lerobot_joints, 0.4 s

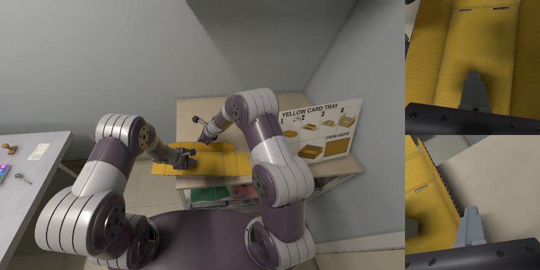R joints -16 36 20 94 66 19 61, 517 7 59, 27 38 -89, 94 -32 15, 0. L joints -6 5 68 91 101 30 -8, 405 42 24, 27 -52 -81, -94 3 -34, 0. Torso joints 662. Base. Camera 18 0 732, 62 -1 -79, -1 -100 0
{"right_j1.pos": -15.6, "right_j2.pos": 36.1, "right_j3.pos": 19.7, "right_j4.pos": 94.0, "right_j5.pos": 65.6, "right_j6.pos": 18.7, "right_j7.pos": 61.4, "right_grip.pos": 0, "left_j1.pos": -6.3, "left_j2.pos": 4.9, "left_j3.pos": 68.5, "left_j4.pos": 90.6, "left_j5.pos": 101.1, "left_j6.pos": 29.7, "left_j7.pos": -7.9, "left_grip.pos": 0, "t1.pos": 662.4, "forward.pos": 0.0, "left.pos": 0.0, "turn_left.pos": 0.0}

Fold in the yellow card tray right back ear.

{"right_j1.pos": -15.8, "right_j2.pos": 35.6, "right_j3.pos": 23.1, "right_j4.pos": 90.7, "right_j5.pos": 66.6, "right_j6.pos": 17.2, "right_j7.pos": 63.6, "right_grip.pos": 0, "left_j1.pos": -6.6, "left_j2.pos": -7.6, "left_j3.pos": 61.2, "left_j4.pos": 108.5, "left_j5.pos": 101.9, "left_j6.pos": 27.9, "left_j7.pos": -8.3, "left_grip.pos": 26, "t1.pos": 667.0, "forward.pos": 0.0, "left.pos": -0.1, "turn_left.pos": 0.0}
